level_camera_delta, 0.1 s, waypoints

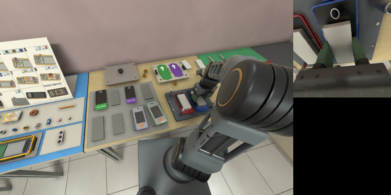R 289 511 366, 0 100 0, 97 0 24, 42. Base. Head -4 54. Camera 548, 0 81 58, 100 0 0

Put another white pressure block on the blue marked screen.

R500505500500501500493 B500500500
